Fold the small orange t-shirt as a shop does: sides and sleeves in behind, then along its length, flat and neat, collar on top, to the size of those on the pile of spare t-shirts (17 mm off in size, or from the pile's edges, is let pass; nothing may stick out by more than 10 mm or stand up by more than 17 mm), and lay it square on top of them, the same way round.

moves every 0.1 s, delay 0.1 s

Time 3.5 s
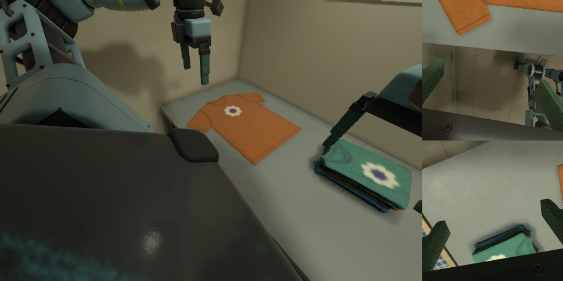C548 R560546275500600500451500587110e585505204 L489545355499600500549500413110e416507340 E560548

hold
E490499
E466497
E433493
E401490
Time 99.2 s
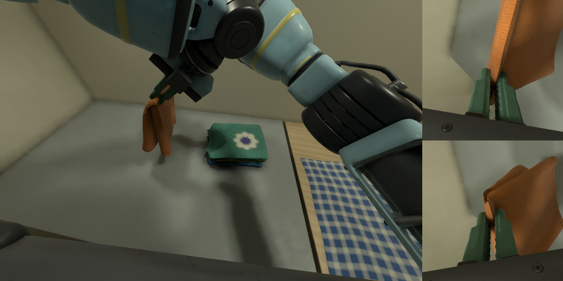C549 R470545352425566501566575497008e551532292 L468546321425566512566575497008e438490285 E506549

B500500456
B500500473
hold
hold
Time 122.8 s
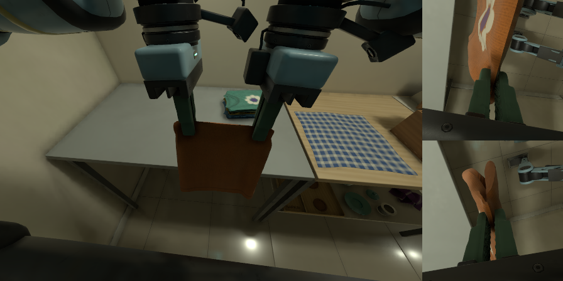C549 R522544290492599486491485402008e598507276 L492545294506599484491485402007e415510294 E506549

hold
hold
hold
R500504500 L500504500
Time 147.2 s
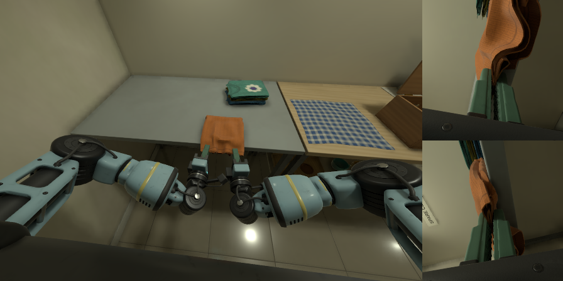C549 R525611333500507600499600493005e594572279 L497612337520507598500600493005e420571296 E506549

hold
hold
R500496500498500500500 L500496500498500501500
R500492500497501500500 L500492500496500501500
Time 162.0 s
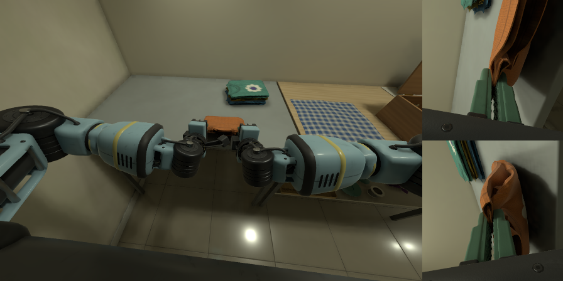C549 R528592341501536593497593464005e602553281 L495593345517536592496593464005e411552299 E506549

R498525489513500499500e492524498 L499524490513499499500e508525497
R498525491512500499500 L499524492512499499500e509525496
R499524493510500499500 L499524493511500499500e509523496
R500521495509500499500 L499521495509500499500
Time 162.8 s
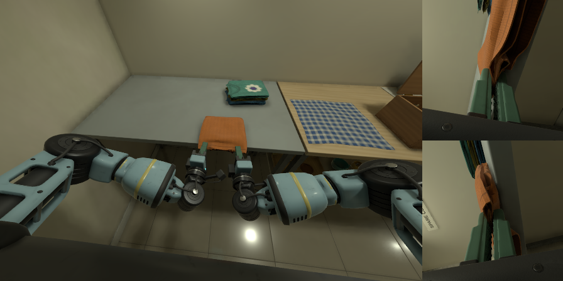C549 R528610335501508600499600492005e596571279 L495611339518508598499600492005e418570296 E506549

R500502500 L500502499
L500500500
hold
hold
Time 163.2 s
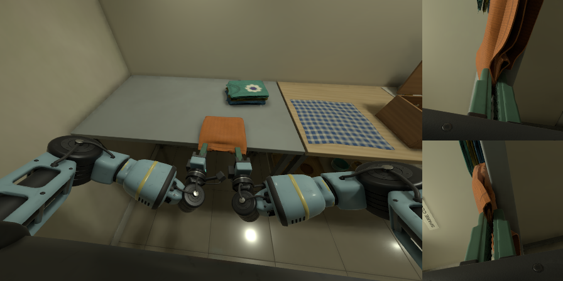C549 R528611335502507600499600493005e595572278 L495612339518507598499600493005e418571296 E506549

hold
R500500501 L500500501
hold
R501500501 L500500501
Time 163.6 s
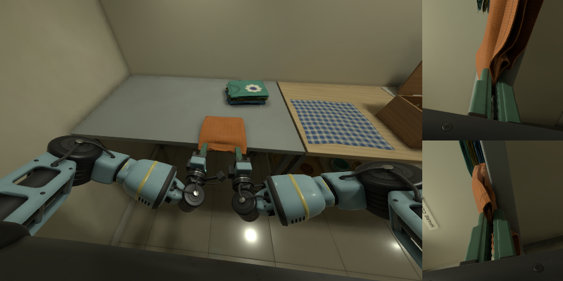C549 R528611335502507600499600493005e595572278 L495612339518507598499600493005e418571296 E506549

hold
hold
hold
hold
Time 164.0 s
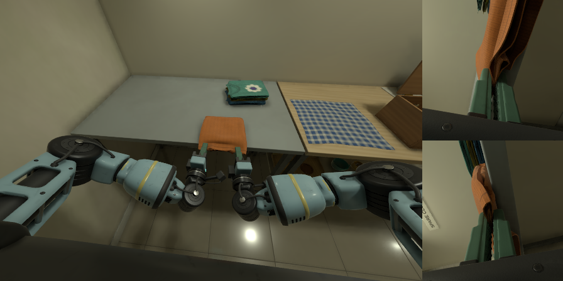C549 R528611335502507600499600493005e596572278 L495612339518507598499600493005e418571296 E506549

R500499500500501499510 L499499501500500500511
R500498501500501499515 L499498501500499500515
R500497501500501500500 L500497500
R501496500500501500503 L500496499500500500503
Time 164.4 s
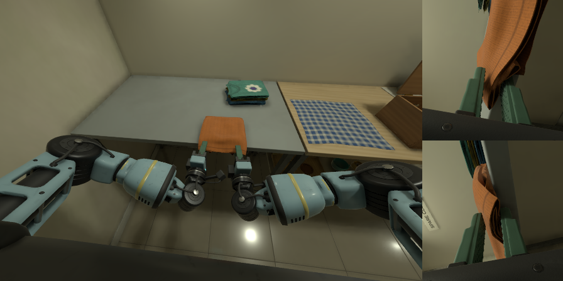C549 R528610335502507600500600493020e595572278 L495611339517507598499600493020e418571296 E506549

R501496499 L500496500
R501497499 L499497500
R501498498 L498498498
R502498496 L497499496
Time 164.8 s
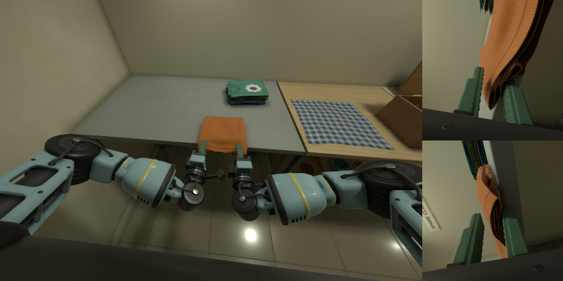C549 R528609335503507600500600493023e596571279 L494610339517507598499600493022e418570296 E506549

R502499495 L497500495
R502500495 L498500495
R501500496e501498501 L498500496
R501500496e500497501 L498499497e500498501
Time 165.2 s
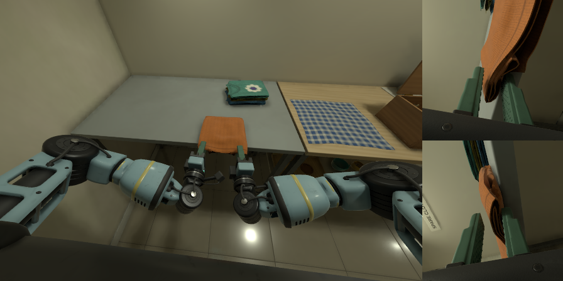C549 R529608333503507600500600493023e597571278 L493609337517507598499600493022e416571295 E506549

R500499498 Le501497501
R500499499 L500499499
hold
hold
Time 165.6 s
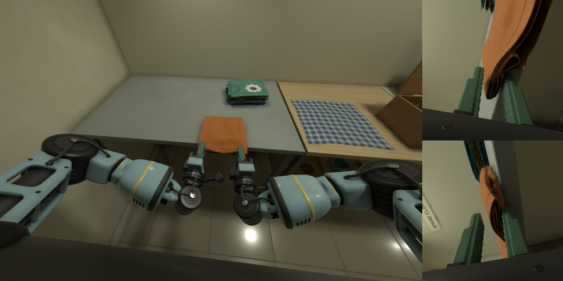C549 R529608332503507600500600493023e597571278 L493609336517507598499600493022e416570296 E506549

hold
hold
R501500499 L499500499
R502500498500500500497 L497500498
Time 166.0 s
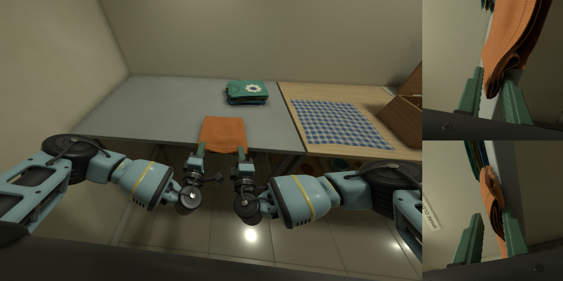C549 R529608332503507600500600493023e597571278 L493609336517507598499600493022e416570296 E506549

R502500498 L497500498
R502501499500500500495 L498500499500500500492
R502502499 L499502499
R501503499500500500492 L499503499500500500490
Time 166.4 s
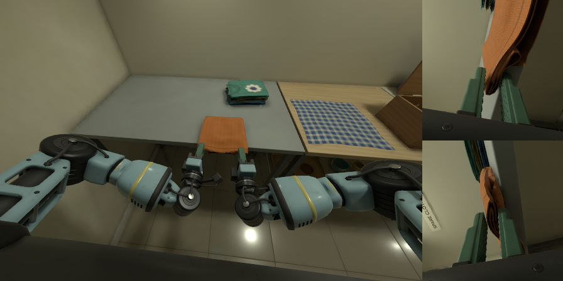C549 R530608331503507600500600493015e598571278 L492609336517507598499600493018e415570295 E506549

R501503499 L499503499
R500503500 L500503500500500500495
R500503500 L500503500
R500502500 L500502500
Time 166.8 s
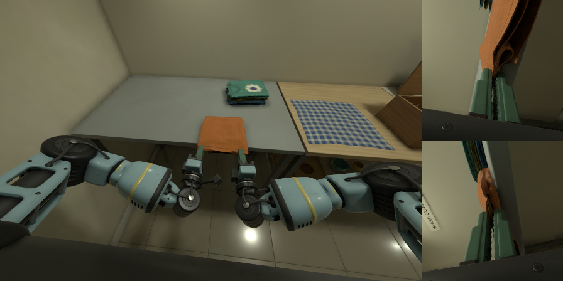C549 R530609331503507600500600493006e598571278 L492611335517507598499600493004e415571295 E506549

R500501500
hold
hold
R500497500499500500500 L500497500499500500500
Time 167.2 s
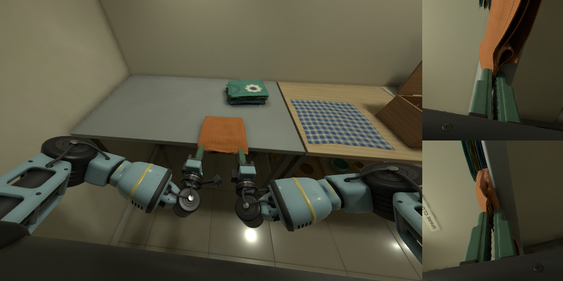C549 R530610331503507600500600493006e598572277 L492611335517507598499600493004e415571295 E506549

R500493500498500501500 L500493500497500500500
R500491501497500501500 L500491500497500500500
R500492501496500500500 L500492501497500500500
R500492501496500500500 L501493501497500501500
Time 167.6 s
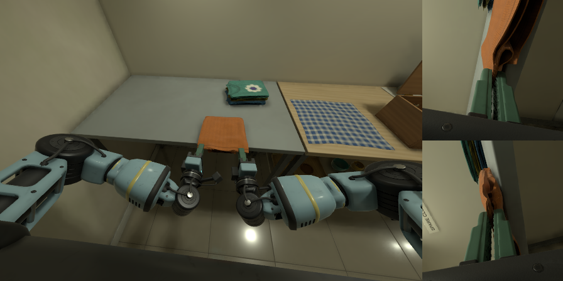C549 R530607331503511599499599489006e599570278 L492608335517511598499599489004e414569295 E506549

R500492501497500500500 L501492501497500501500
R500492501497500500500 L500492502497500500500e498490503
R500493502497500501500 L500493502497500500500
R500495502 L500496501
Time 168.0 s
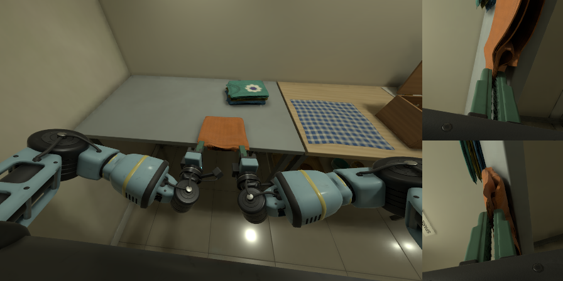C549 R530604332503516599499599484006e600567278 L492605336517516597499599484004e413566296 E506549

L500498500499500500500
hold
hold
hold
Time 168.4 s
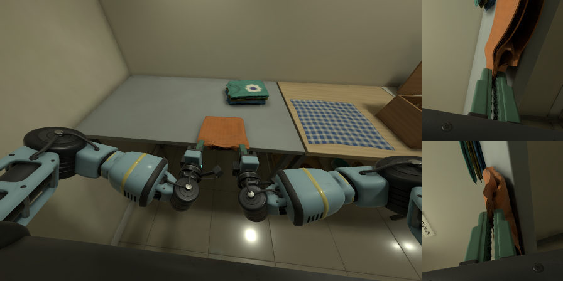C549 R530603332503517599498599483006e601566278 L492604336517517597499599483004e413565296 E506549

hold
hold
hold
hold
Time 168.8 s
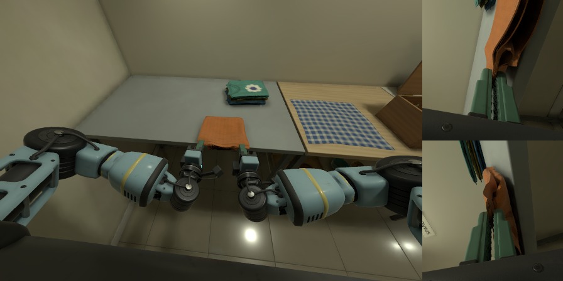C549 R530603332503517599498599483006e601566278 L492604336517517597499599483004e413565296 E506549

R500500500500500500509 L500500500500500500510
hold
R501500500500499500512 L499500501500500500512
R502499500500498500500 L499498501500502500500
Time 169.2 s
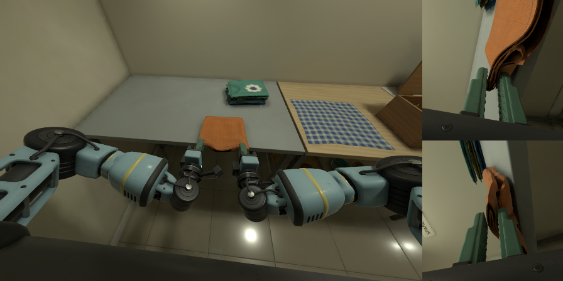C549 R530603332503517599498599483019e601566278 L492604336517517597499599483019e413565296 E506549

R502497500500497500500 L499497500500503500500
R501497500500495500500e508490499 L500498500500504500500
R502499499500494501500 L499499500500505499500
R502500499500494501500 L499500500500506499500
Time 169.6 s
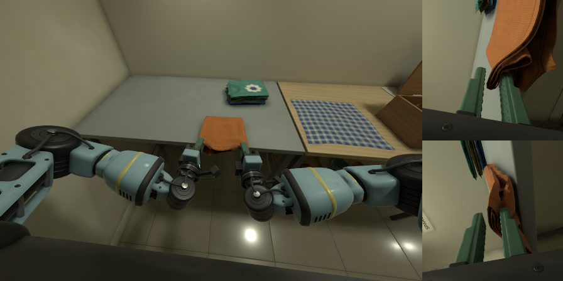C549 R531602332497517599499599483019e603564277 L492603336522517596498599483019e410563296 E506549

R502501498500495501500 L499501499500506499500
R502501498500494501500 L498501498500507499500
R502502498500493501500 L498501498500507499500
R502501498500493501500 L499501499500507499500
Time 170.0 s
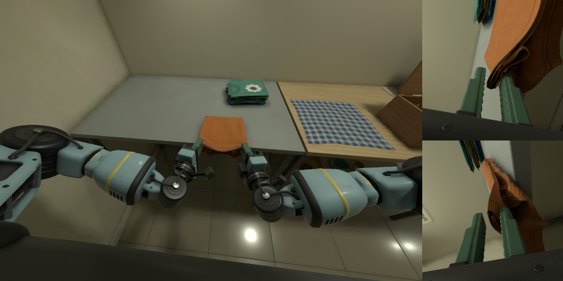C549 R532602331489517598499599483019e608562275 L491603336530516594498599483019e405562295 E506549

R502501498500493501500 L500501499500507499500
L499500499
R501500500
hold
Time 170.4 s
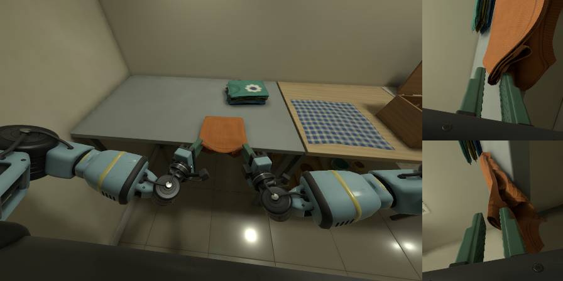C549 R533603331480516597499599483019e613560272 L491604335538516591498599483019e401560293 E506549

hold
hold
hold
R499501500501501500503 L500501500500500500503
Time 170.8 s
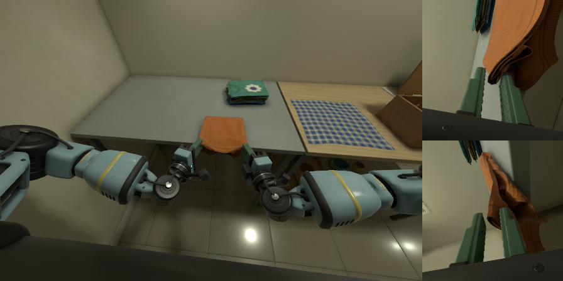C549 R533603331480516597499599483019e613560272 L490604335538516591498599483019e401560293 E506549

R499502500501502500506 L501502500501498500507
R498503501502503500500 L501503501502497500500e509504503
R498503501503504499504 L501503501503496500510
R497504501503504499500 L501504500503495500500
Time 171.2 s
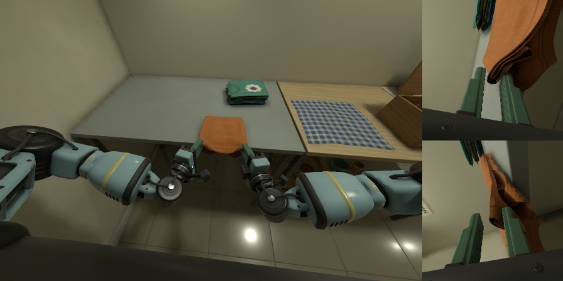C549 R532604331484514598498599486029e611562273 L491604336535514592499599485019e403561294 E506549

R497504501503504499500 L501504499503495500512
R497504500502504500500 L501504500503496500500
R497504500502504500504 L501504501502496500500
R498504501502504499500e488506505 L502504500502496500500
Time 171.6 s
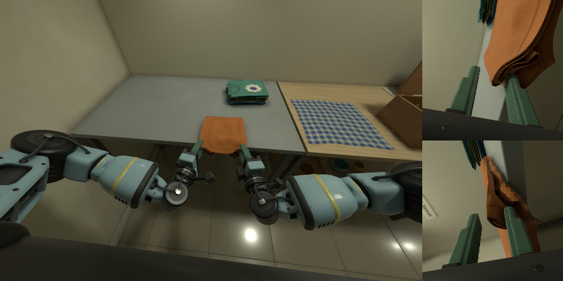C549 R531605331490510599499599489033e606566275 L491606335529510595499599490032e407565294 E506549

R497505501502504499500 L502504500502496501500
R498505501502504500500 L501505501502496501500
R498504501501504500500 L502505501501496500503
R499503502 L501504501
